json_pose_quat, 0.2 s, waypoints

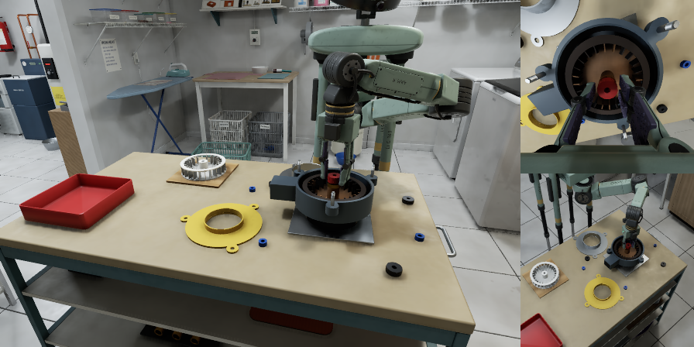R 697 -51 129, 0 0 -100, 31 95 0, 39. Base. Camera 1411 -34 456, -87 -25 -42, -27 96 -3
{"arm": {"position": [0.697, -0.051, 0.129], "rotation": [0.001, 0.158, 0.987, -0.001], "gripper": 0.039}, "base": [0.000, 0.000, 0.000]}

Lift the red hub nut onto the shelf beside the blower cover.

{"arm": {"gripper": 0.019}}
